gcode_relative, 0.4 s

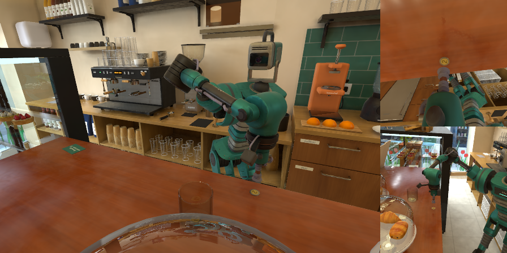R 451 -300 45, 0 0 -100, -64 -77 0, 40. Camera 783 -589 345, -88 30 -35, 33 94 -2

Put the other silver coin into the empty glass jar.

G91 G1 X-0.4 Y0.4 Z-6.9
